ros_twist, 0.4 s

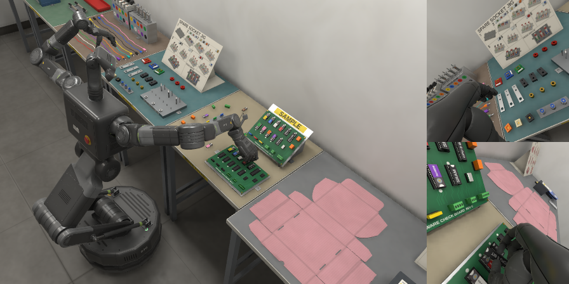R 453 -572 46, 1 0 -100, 17 -99 0, 5, tips 18 33 107, 18 59 108, 7 45 62, -10 42 56, -22 42 51. L 360 431 237, 0 0 -100, -100 0 0, 96, tips 15 12 123, 21 -106 124, 4 -106 125, -13 -107 122, -28 -104 102. Base. Camera -560 -1250 1346, 53 47 -70, 70 -71 5

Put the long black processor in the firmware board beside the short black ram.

right_twist: {linear: {x: -0.034, y: -0.136, z: -0.024}, angular: {x: 0.01, y: 0.01, z: -0.53}}
right_gripper: {position: 0.000}
right_thumb: {thumb_x: 0.000, thumb_y: 0.000, thumb_z: 0.000}
right_index: {index_x: 0.000, index_y: 0.000, index_z: 0.000}
right_middle: {middle_x: 0.000, middle_y: 0.000, middle_z: 0.000}
right_ring: {ring_x: 0.000, ring_y: 0.000, ring_z: 0.000}
right_little: {little_x: 0.000, little_y: 0.000, little_z: 0.000}
left_twist: {linear: {x: 0.000, y: -0.001, z: 0.000}, angular: {x: 0.00, y: 0.00, z: 0.00}}
left_gripper: {position: 0.096}
left_thumb: {thumb_x: 0.000, thumb_y: 0.000, thumb_z: 0.000}
left_index: {index_x: 0.000, index_y: 0.000, index_z: 0.000}
left_middle: {middle_x: 0.000, middle_y: 0.000, middle_z: 0.000}
left_ring: {ring_x: 0.000, ring_y: 0.000, ring_z: 0.000}
left_little: {little_x: 0.000, little_y: 0.000, little_z: 0.000}
cmd_vel: {linear: {x: 0.000, y: 0.000}, angular: {z: 0.000}}
